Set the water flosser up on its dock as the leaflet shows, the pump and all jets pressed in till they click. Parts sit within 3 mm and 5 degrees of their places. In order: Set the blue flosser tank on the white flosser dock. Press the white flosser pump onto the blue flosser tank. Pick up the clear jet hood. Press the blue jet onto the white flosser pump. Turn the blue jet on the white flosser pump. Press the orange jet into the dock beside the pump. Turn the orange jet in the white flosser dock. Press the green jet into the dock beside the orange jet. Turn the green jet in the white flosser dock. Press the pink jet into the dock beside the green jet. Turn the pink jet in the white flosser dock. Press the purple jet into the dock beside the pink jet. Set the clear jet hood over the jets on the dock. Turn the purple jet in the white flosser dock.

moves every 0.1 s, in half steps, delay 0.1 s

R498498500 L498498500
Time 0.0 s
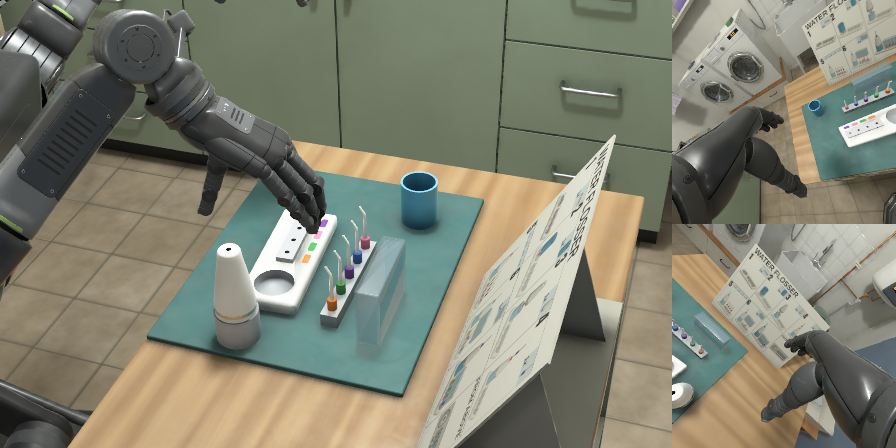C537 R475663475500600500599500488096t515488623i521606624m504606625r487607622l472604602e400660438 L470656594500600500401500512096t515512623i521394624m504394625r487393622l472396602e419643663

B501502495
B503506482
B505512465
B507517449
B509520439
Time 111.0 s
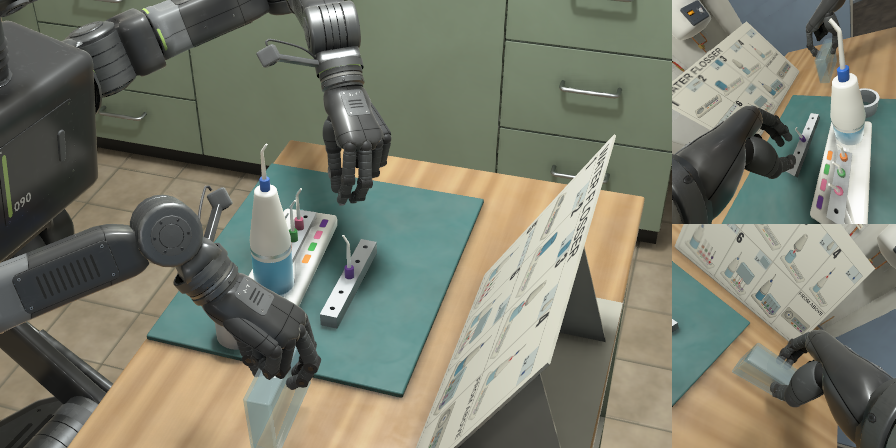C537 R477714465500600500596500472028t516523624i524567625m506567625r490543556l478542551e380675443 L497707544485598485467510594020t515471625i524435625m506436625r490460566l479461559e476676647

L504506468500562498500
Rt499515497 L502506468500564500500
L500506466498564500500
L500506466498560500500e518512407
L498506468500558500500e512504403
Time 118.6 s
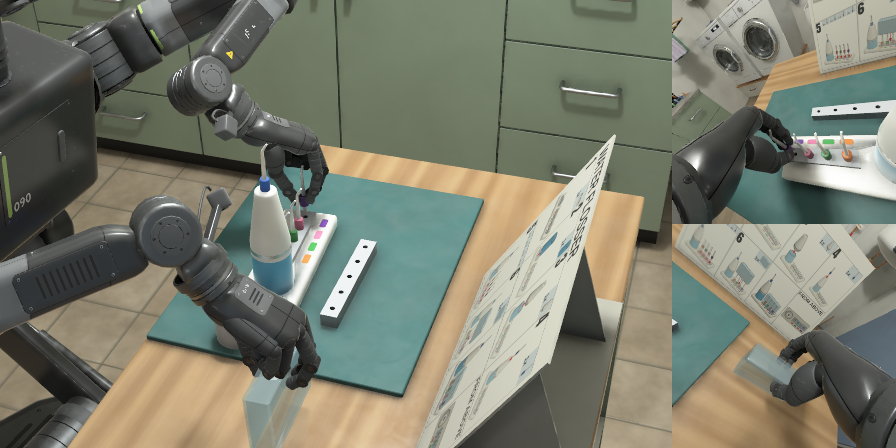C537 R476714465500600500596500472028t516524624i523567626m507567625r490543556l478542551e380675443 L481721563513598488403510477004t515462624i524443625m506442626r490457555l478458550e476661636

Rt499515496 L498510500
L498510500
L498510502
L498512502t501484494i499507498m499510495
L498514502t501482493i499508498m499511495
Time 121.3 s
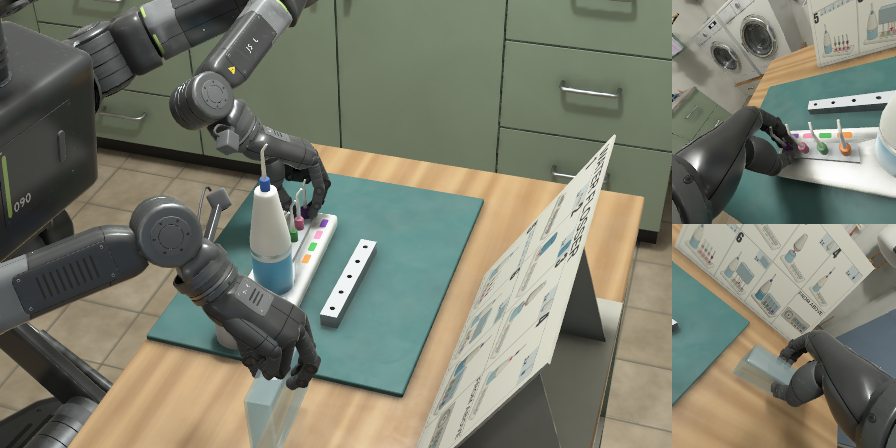C537 R476714465500600500596500472028t515524624i523567626m507567625r490543556l478542551e380675443 L481727563513598488403510477014t515466624i525438625m506436626r490458556l478459551e477664634

Li499499500m500501500r500501504l500501503
L500498500r500501507l501500506
L500498500500508500500r500501505
L500496502498516498500r500501504
L498496504496526498500r500500502
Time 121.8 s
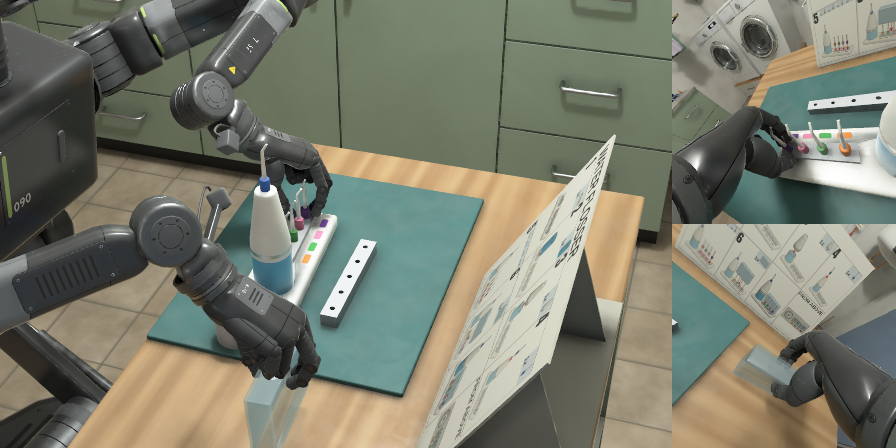C537 R476714465500600500596500472028t515524624i523567626m507567625r490543556l478542551e380675443 L481727563513598487403510480020t515470625i524435625m506436626r490460565l479461559e477665636

L500494504496534500500
L500494502496540500500
L502494502496542500500e476514568
L500496502496542500500
L500496502498542500500
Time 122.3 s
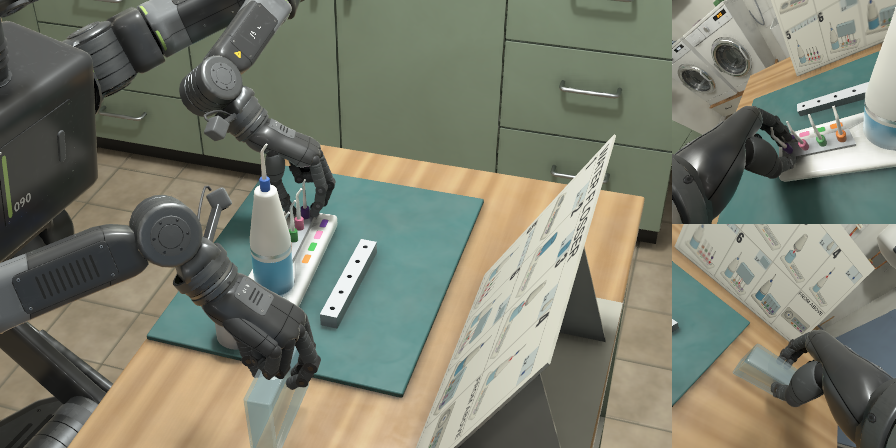C537 R476714465500600500596500472028t515524624i523567626m507567625r490543556l478542551e380676442 L481726563508598481401510510019t515470625i524435625m506436626r490460566l479460559e473669652

L500498502498542500500
L500498502500542500500
L500498502500542500500
L500498502500542500500
L500498502498540500500
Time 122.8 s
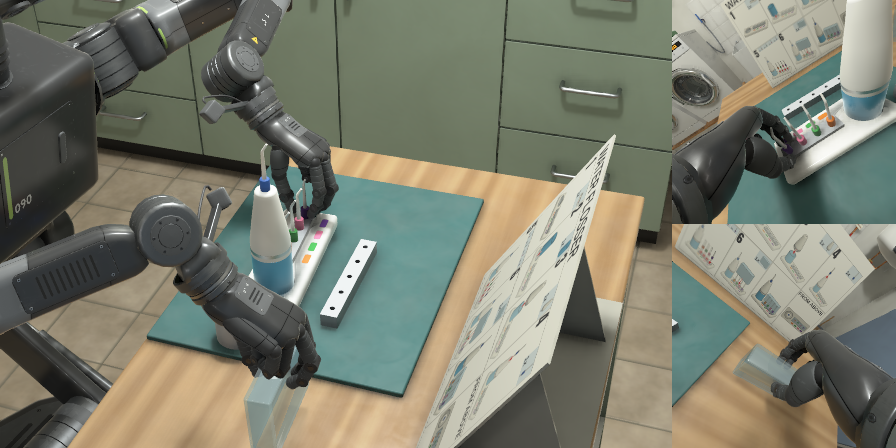C537 R476714465500600500596500472028t515524624i523567626m507567625r490543556l478542551e380676442 L481726563501598480411510544019t515470625i524435625m506436626r490460566l479460559e467675664

Rt501515497i500494499 L498498502498538500500e478510529
L498498500500532500500
L498498500500522500500
L500500500500512500500
hold
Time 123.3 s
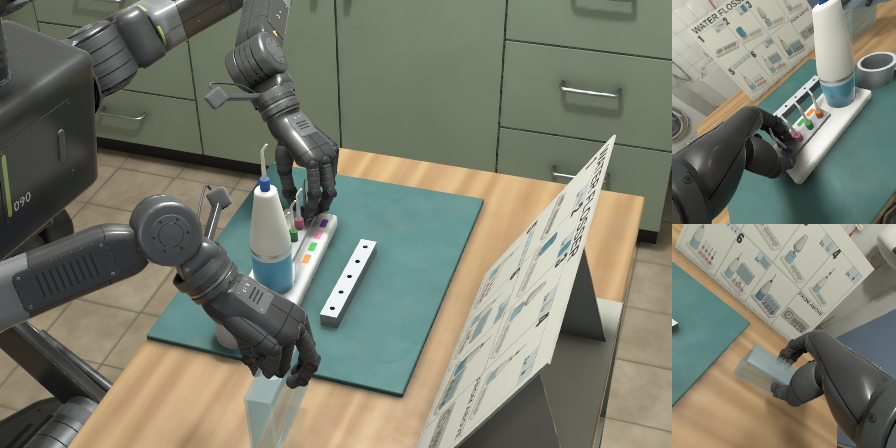C537 R476714465500600500596500472028t515524624i524567626m507567625r490543556l478542551e380675443 L481726564495598480426510566019t515470625i524435625m506436626r490460566l479460559e463677669

hold
hold
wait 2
R498498500 Lt500494500i500505500m500506500
hold
Lt500494500i500505500m500506500
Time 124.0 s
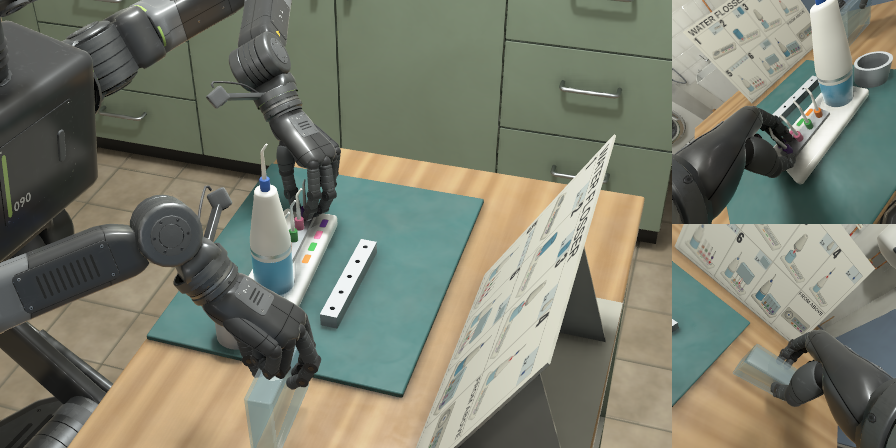C537 R477714465500600500596500472028t515524624i524567626m507567625r490543556l478542551e380675443 L481726563495598480426510567012t515466625i524439626m506440626r490460566l479460559e463677669

Lt500494500i500506500
Lt500498500i500505500m500501499
Lt500500499i500506500
Lt500496499i499502500m500503499
Lt501490497i499503498m500506498r500500499
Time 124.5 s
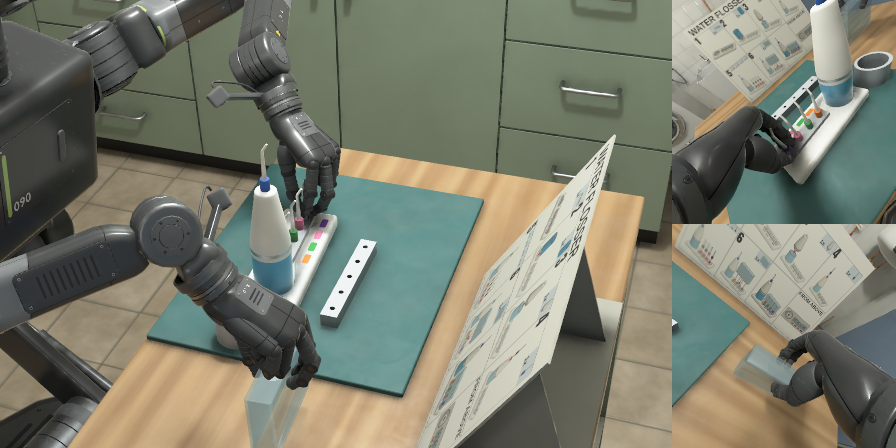C537 R477714465500600500596500472028t515524624i524567626m507567625r490543556l478542551e380675443 L481726563495598480426510567007t515465625i524445626m506441626r490460566l479460559e463677669

Rt502515496 Lt502484495i498505497m500508497r500500497l500500497
Lt501486496
L498498500500496500500r500500497
L498498500500490500500r500500497l501500498
L496498500500480500500l501499498
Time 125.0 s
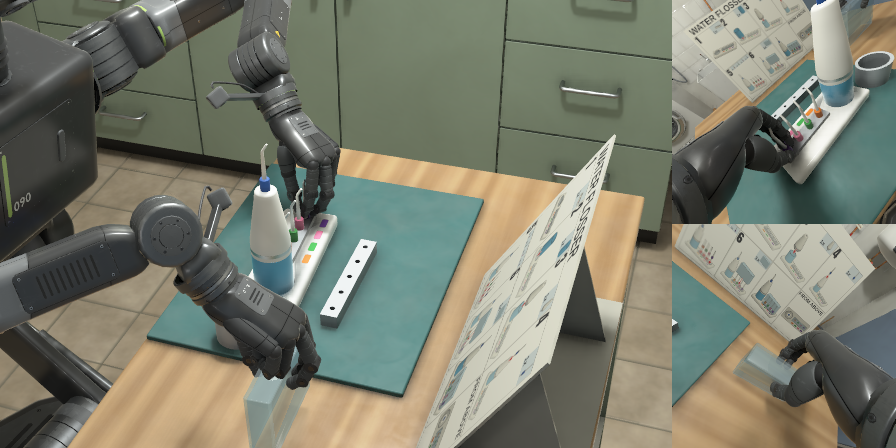C537 R476714465500600500596500472028t516524624i524567626m507567625r490543556l478542551e380675443 L481726563495598480424510565005t515463625i524445625m507441626r490460562l479460556e464676669

L496498500500470500500r500500497l500499498
L496498500500464500500
L496498500500462500500t502488496r500499497l500500498
L498498500500460500500
L498498500500458500500m499509496r500499498l500499498e525478456
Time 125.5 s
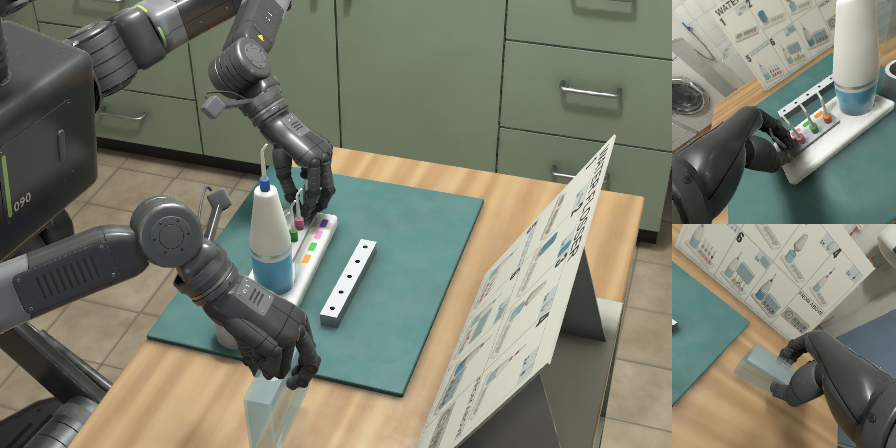C537 R476714465500600500596500472028t516524624i524567626m507567625r490543556l478542551e380675443 L481726563501598479409510540005t514462625i524445625m507441626r490459558l479460553e468674662

L496498500500458500500
L496498500500460498500
L496498500500460498500r499499499l500499499
L496498500500460500500e520472439
L498498500502458500500
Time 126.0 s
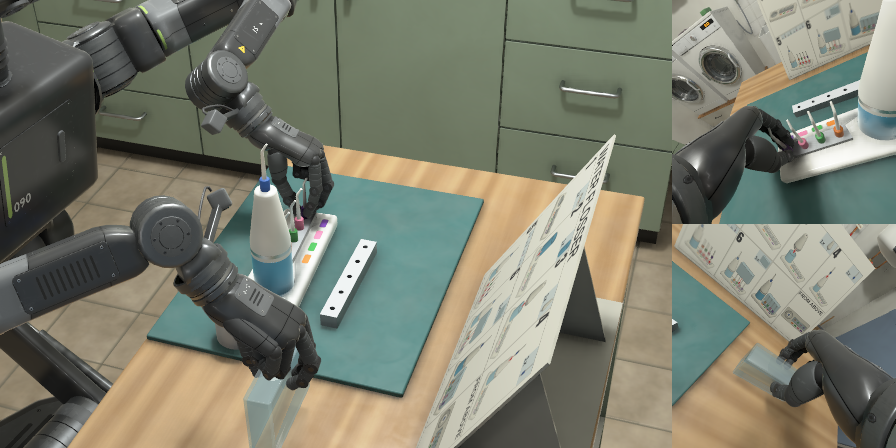C537 R477714465500600500596500472028t516524624i524567626m507567625r490543556l478542551e380675443 L481726563509598480401510506004t514462625i524445625m506441626r490458556l478458551e474668649

L498498500502458500500
L496500500500460500500
L496498500500462500500
L498498502500468500500
L498498502500476500500
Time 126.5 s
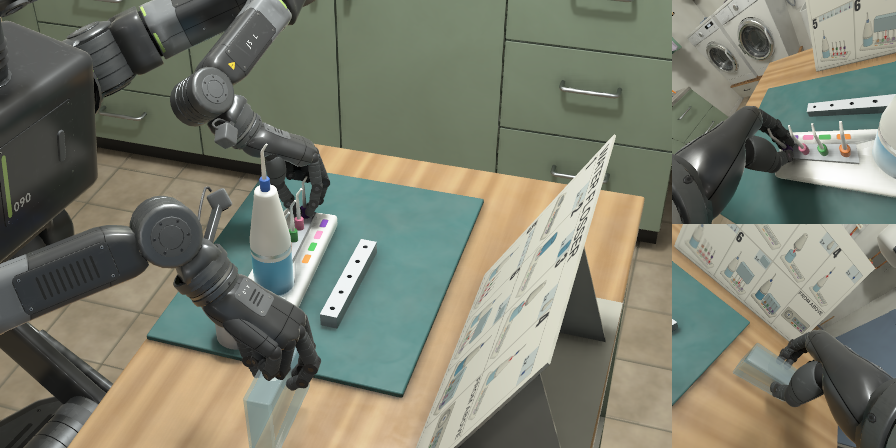C537 R477714465500600500596500472028t516524624i524567626m507567625r490543556l478542551e380675443 L481726563514598484404510474004t514462625i524445625m506441626r490458556l478458551e477665635

L498498502500484500500
hold
Rt500515497m499492497
Lt503487496r500499499
Lt503486495i499506498m500510495
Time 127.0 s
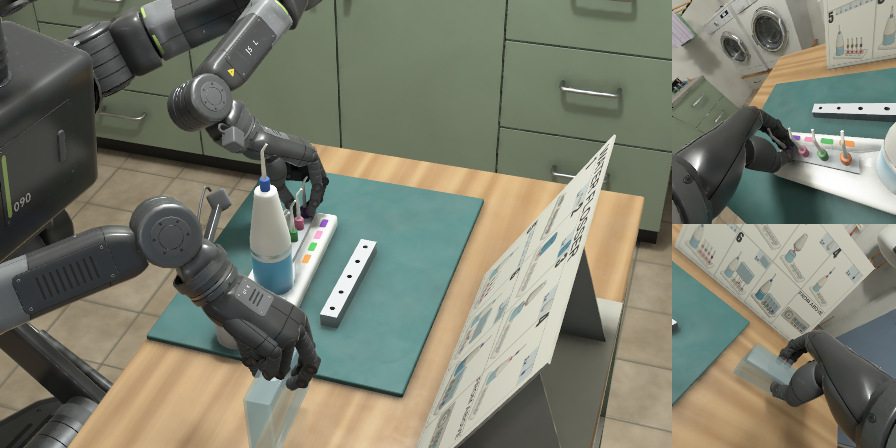C537 R476714465500600500596500472028t516524624i524567626m506567625r490543556l478542551e380675443 L481726563516598485406510467004t514462625i524445625m506441626r490458556l478458551e478665633

Lt503482493i498508497m499512494r500499500
L498500502500504500500t503484494i498507498m499511495
L498498502500508500500t502487495i499506498m499510496
L498498504500514500500t502485495i499507498
L498500504500520500500t502483494i498508497m500511495
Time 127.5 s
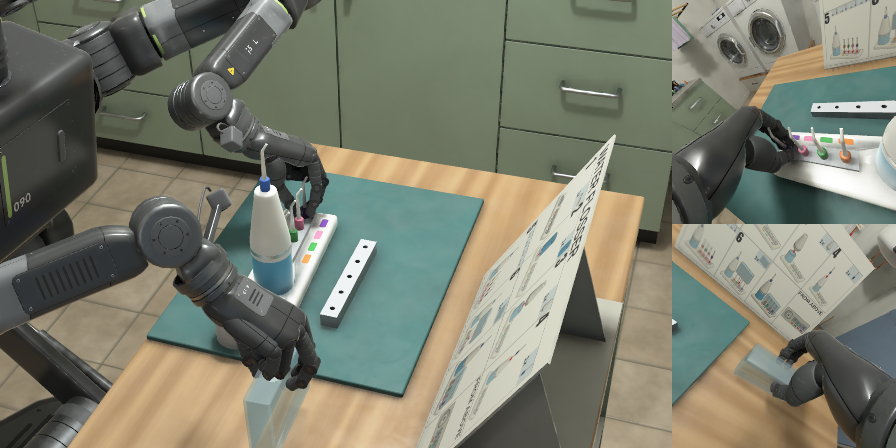C537 R476714465500600500596500472028t515524624i524567626m506567625r490543556l478542551e380675443 L481726563515598485405510472004t515462624i525445625m506442626r490457556l478458551e478665634

L498500502500522500500t502481493i497509497m500512495
L498500502500520500500
L498500502500516500500t501482493e493498522
L498500502500512500500
L498500502
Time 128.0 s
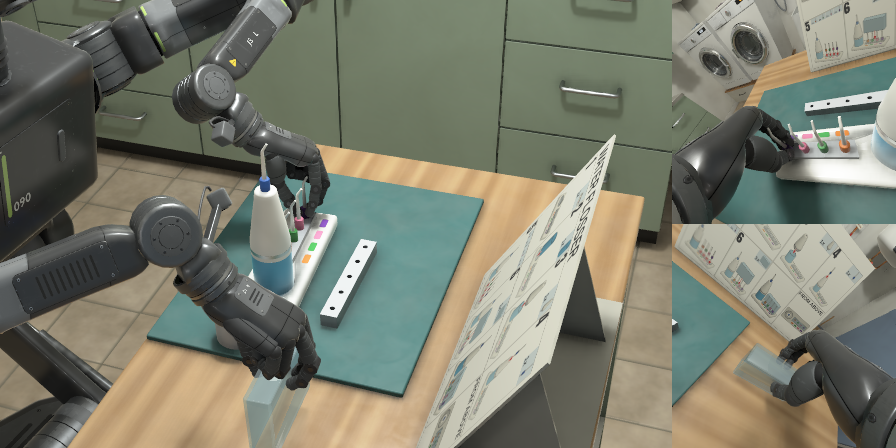C537 R476714465500600500596500472028t515524624i524567626m506567625r490543556l478542551e380675443 L481726563512598483401510487003t517461624i524444626m506442626r490457556l478458551e476665640

hold
hold
L498500502500504500500
L498500502500508500500t499482493i498510496m500511495
L498500502500512500500
L498500502498514500500
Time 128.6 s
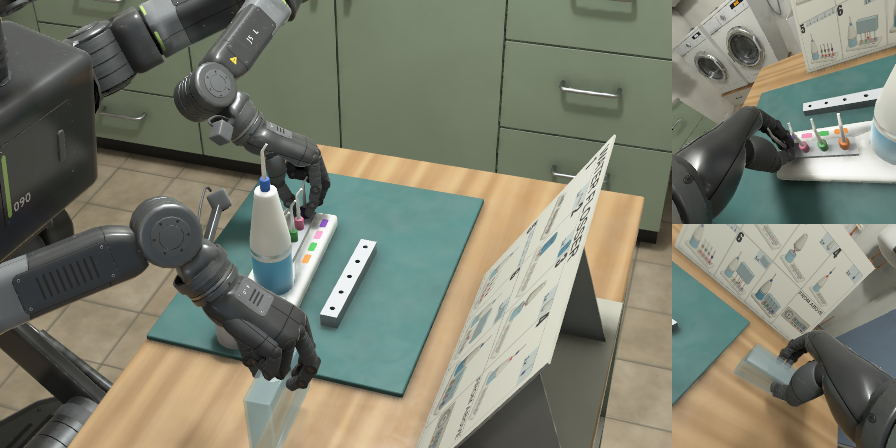C537 R476714465500600500596500472028t515524624i524567626m506567625r490543556l478542551e380675443 L481726563512598483401510491003t517462624i524444626m506442626r490457556l478458551e475666643

Rt499515496 L498500502498512500500
L498502502500510502500
hold
L498500500500502500500t498482493i498509497
hold
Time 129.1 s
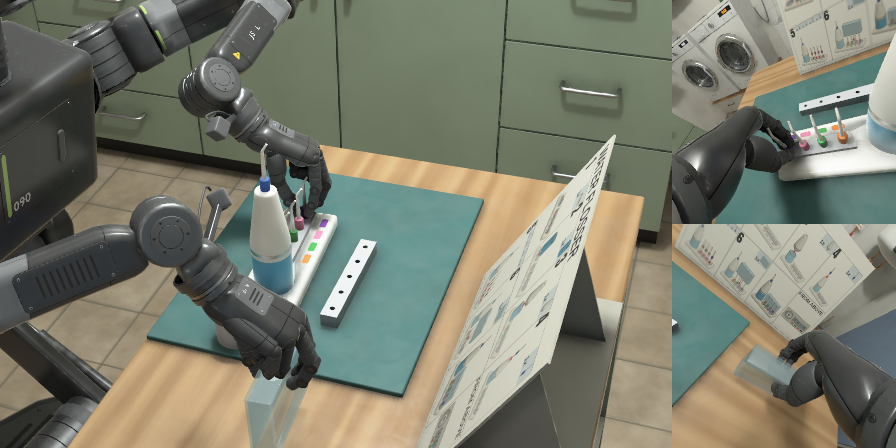C537 R476714465500600500596500472028t514524624i524567626m506567625r490543556l478542551e380675443 L481726563510598482400510499003t517462625i524445626m507442626r490457556l478458551e475667646

hold
Lt498486495i498506497m499508496
Lt499495499i499502499m500503499
Lt500501500i500499500m500499500
Lt500501500i500499500
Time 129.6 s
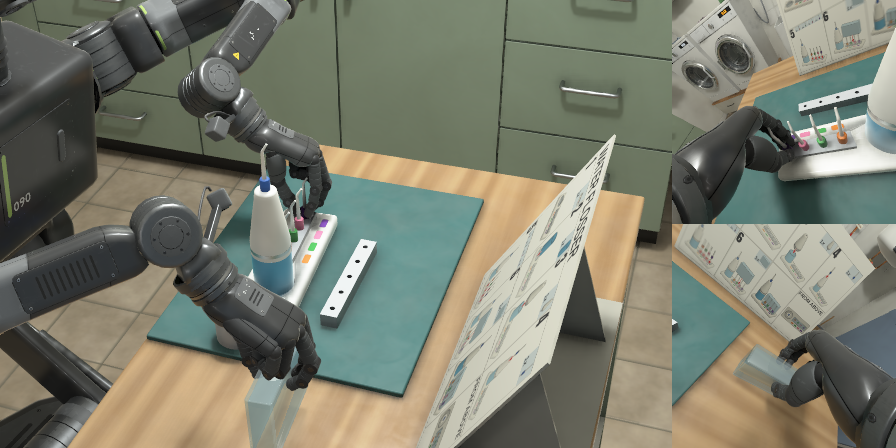C537 R476714465500600500596500472028t514524624i524567626m506567625r490543556l478542551e380675443 L481726563510598482401510499005t516463625i525444626m506441626r490457556l478458551e475667646

Rt501515497 Lt500502500i500498500m500498500
Lt500502500i500498500m500498500
Lt500506500i500494500m500494500r500501501l500501501
Lt499507499i500492499m500493499r500500503l501502504
Li499494499m500496499r500502506l500501503
Li499498500m500500499r500501503l501502505
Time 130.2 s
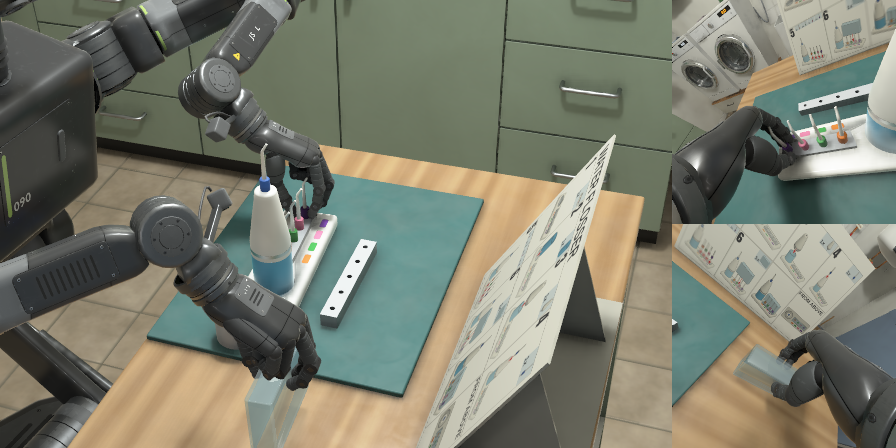C537 R476714465500600500596500472028t514524624i524567626m506567625r490543556l478542551e380675443 L481727563510598482401510499019t516469624i525436625m506434625r490458558l478459553e475667646

Lt499501500m500502500r500503504l500500503
L498486500r500502504l500500503
L498474500l500500502
Rt502515496i500493498 L500466502
L498468502r500499501
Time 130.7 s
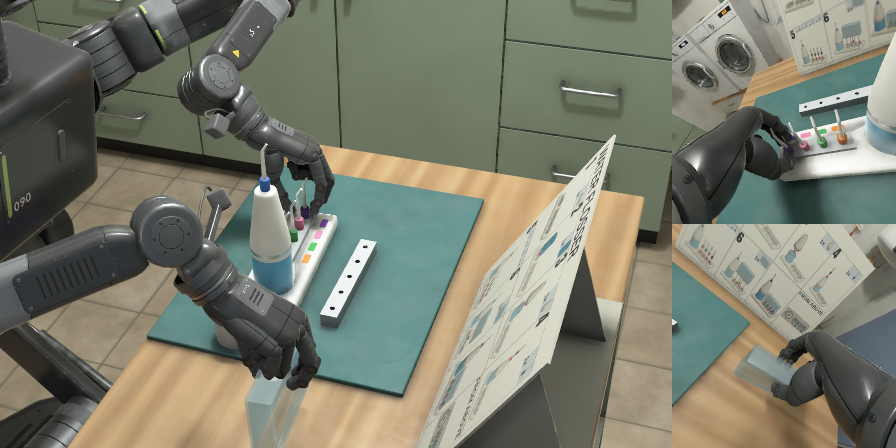C537 R477714465500600500596500472028t514524624i524567626m506567625r490543556l478542551e380675443 L481724563510598481401510499021t515471624i524435625m506435625r490461565l478460558e474666647

L498478502r500499501l501500501
L498490500r500499501
hold
Ll500501501
hold
R503492510
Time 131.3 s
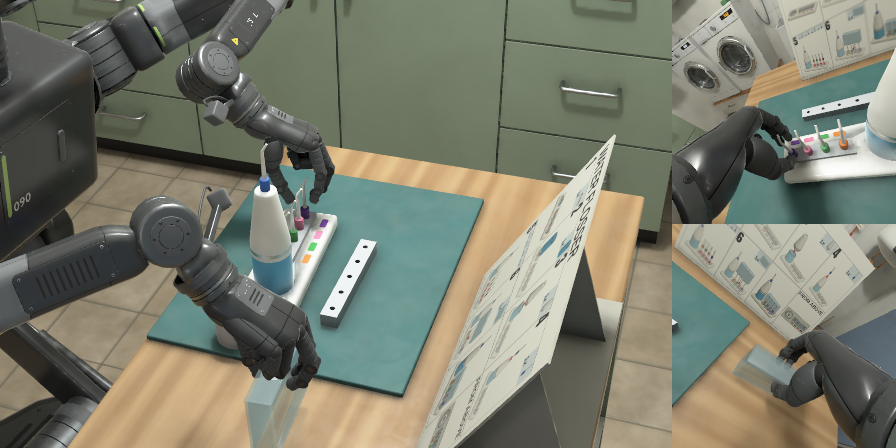C537 R476714465500600500596500472028t515524624i524567626m506567625r490543556l478542551e380675443 L481720563510598481401510499021t515471624i524436625m506435625r490460566l479461560e473665647

R508484528 L498496500
R519472553
R529462578 L500494502
R538454594
R539450602 L498494502
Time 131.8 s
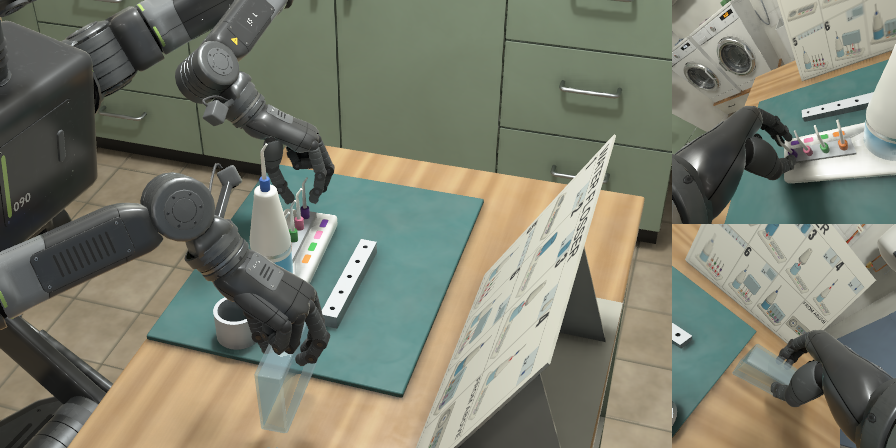C537 R481708476500600500596500472028t515524624i524567626m506567625r490543556l478542551e389671448 L481720563510598482401510499021t515471624i524436625m506435625r490460566l478461560e473665647

R539450604 L498488500
R541448604 L498474500
R541450604 L507456510502504502500
R539450604 L524440523504512504500e471488548
R535448606 L545442541508520503500
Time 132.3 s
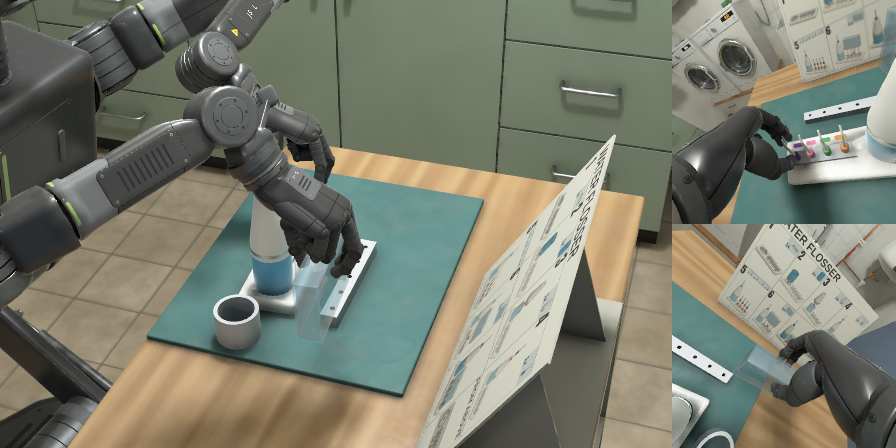C537 R492697502500600500596500472028t515524624i524567626m506567625r490543556l478542551e406662465 L482714564509598482400509501021t515471624i524436625m506436625r490460566l478461560e471663652

R529446608 L564462558512530505500
R519448607 L575482567514534505500
R507448608 L579488571514536505500
R487448605500502498500 L579486569516536503500
R462448601 L574486565516534501500
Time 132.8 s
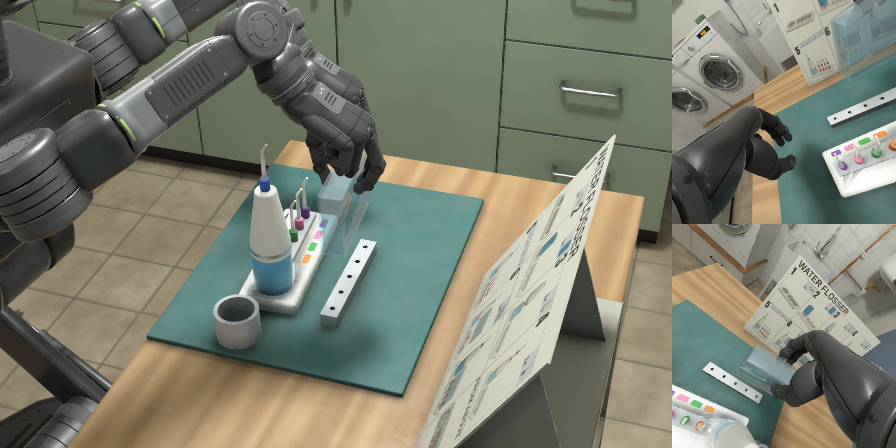C537 R497684529500600500596500472028t515524624i524567626m506567625r490543556l478542551e416653485 L499707580501600491404503527021t515471624i524436625m506436625r490460566l478461560e462672669

R440460594500500498500 L562490554514530499500
R421476585 L545492541510522499500e487506515
R422508571e493476518 L526494524506514500500
R437548554498500500500t503515496i499493498
R460568533
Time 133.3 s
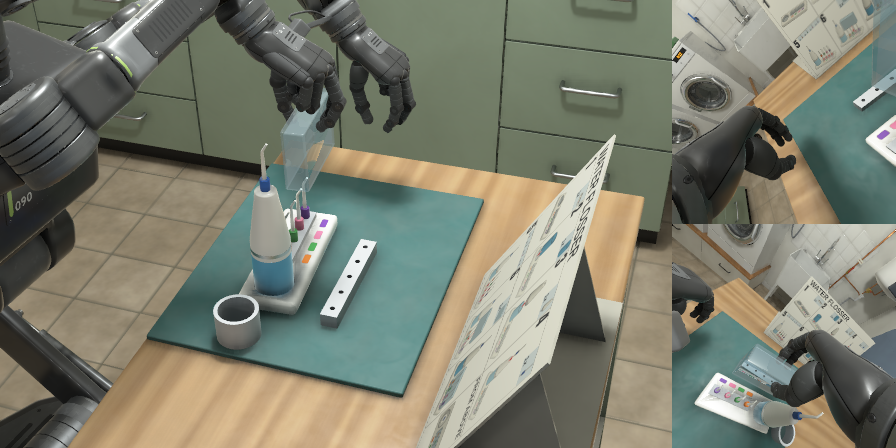C537 R482680550501600499596498471028t515524624i524567626m506567625r490543556l478542551e415647492 L511705591499600500411499545021t515471624i524436625m506436625r490460566l478461560e459673673

R481566513
R492542503 L500498498
hold
R496502498
Rt500515496
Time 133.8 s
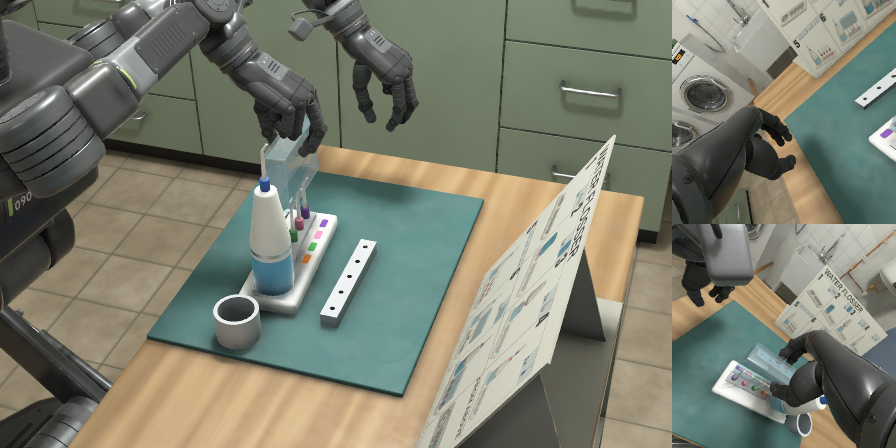C537 R479692553501600498596498471028t517524624i524567626m506566625r490543556l478542551e416650491 L512706591499600500411499546021t515471624i524436625m506436625r490460566l478461560e459673673

hold
hold
hold
hold
R498496498 L496496496
hold
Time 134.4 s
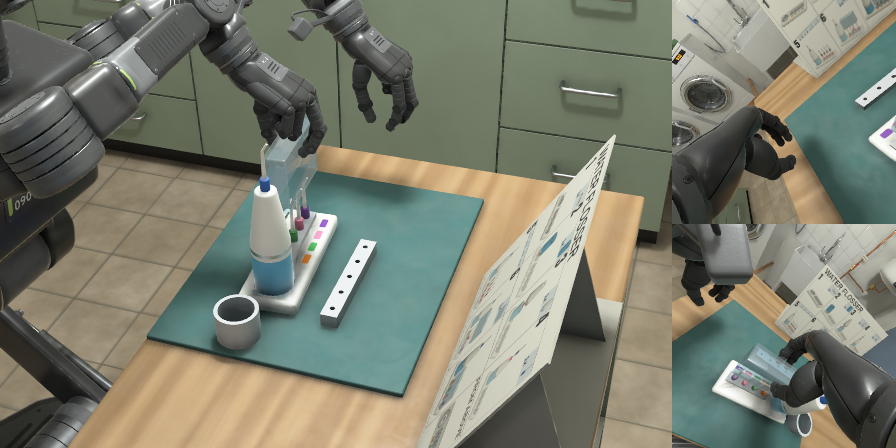C537 R479692553501600498596499471028t516523624i524567625m506567625r490543556l478542551e416650490 L512706591499600500411499545021t515471624i524436625m506436625r490460566l478461560e459673673

hold
hold
R496512498500498500500
R496526498500496498500
R496542498
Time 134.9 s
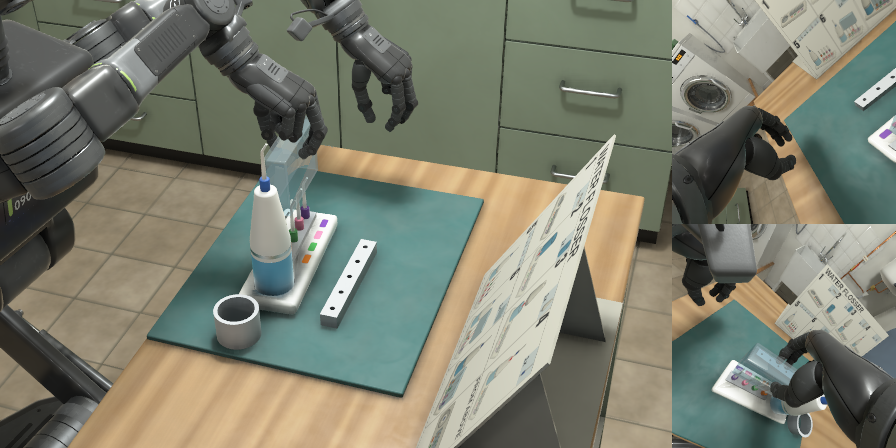C537 R479694553501600498596498473028t516523624i524567625m506567625r490543556l478542551e417651490 L511705591499600500411499545021t515471624i524436625m506436625r490460566l478461560e459673673

R498546498502498500500
R498550500
R498550500
R496548500
R496540500
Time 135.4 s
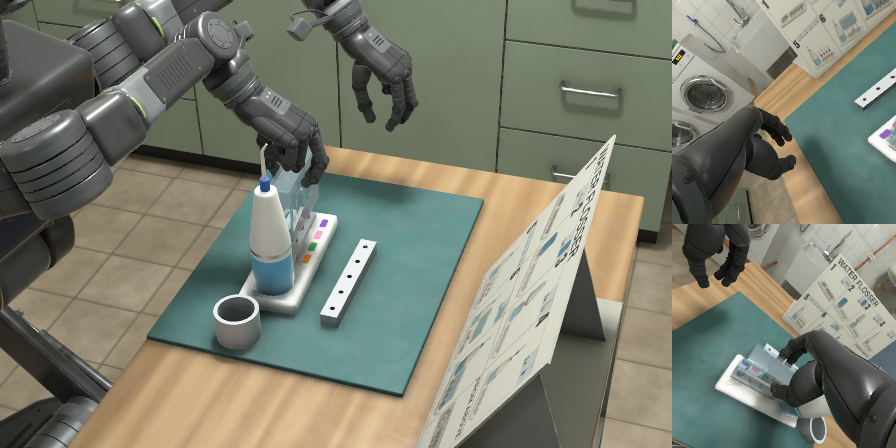C537 R479707553501600499596499473028t516523624i524567625m506567625r490543556l478542551e419657488 L511705591499600500411499545021t515471624i524436625m506436625r490460566l478461560e459673673

R496524498
hold
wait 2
R498498500
R498502500498500498500
R496506500
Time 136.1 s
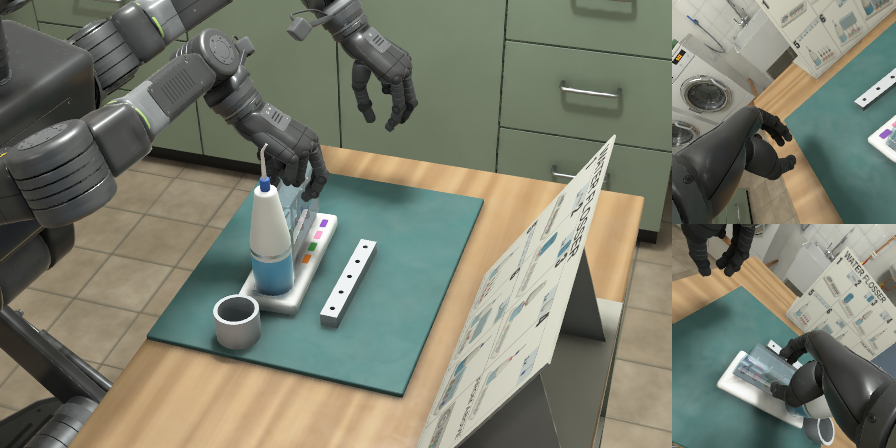C537 R479710553501600499596498473028t516523624i524567625m506567625r490543556l478542551e420658488 L511705591499600500411499545021t515471624i524436625m506436625r490460566l478461560e459673673

R496508500
R496508500
R498510500
R498498498
R496496500t500514497i498492498
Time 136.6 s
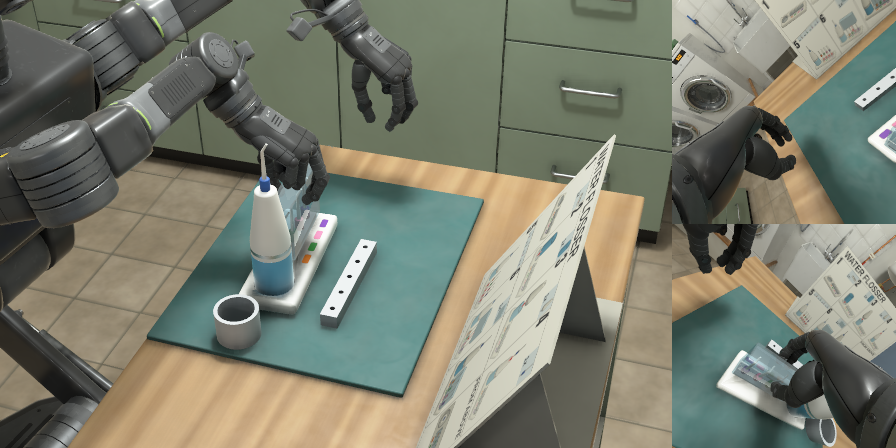C537 R479712553502600498596497473028t515524624i524567625m506567625r490543556l478542551e420659488 L511705591499600500411499545021t515471624i524436625m506436625r490460566l478461560e459673673

hold
hold
hold
hold
R498496498
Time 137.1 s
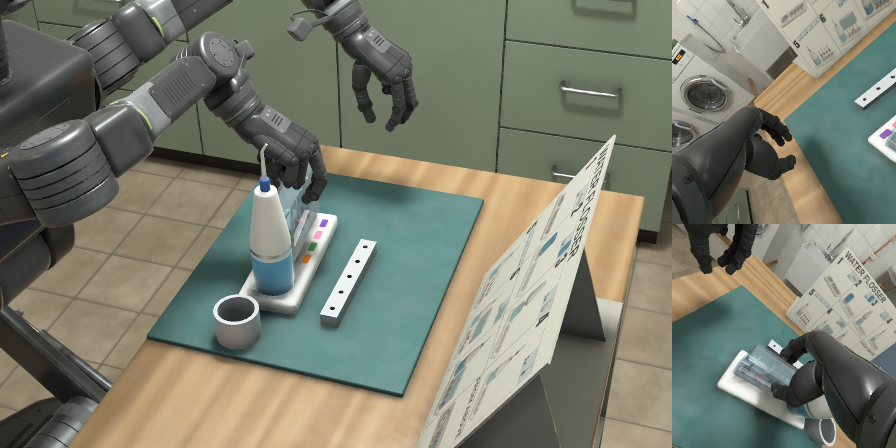C537 R479712553502600498596498473028t515523624i523567625m506567625r490543556l478542551e420659488 L511705591499600500411499545021t515471624i524436625m506436625r490460566l478461560e459673673

R498488498
R498478498
R496480500
hold
hold
